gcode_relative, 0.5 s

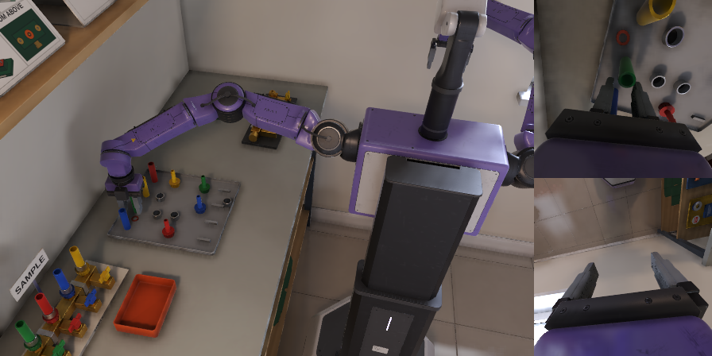R 544 -59 291, 0 0 -100, 0 100 0, 94. L -106 794 51, 0 0 -100, 22 -98 0, 33. Base. Camera -910 156 1046, 71 19 -68, 26 -97 -1

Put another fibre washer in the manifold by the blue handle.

T2 G91 G1 X0.0 Y0.6 Z-25.2
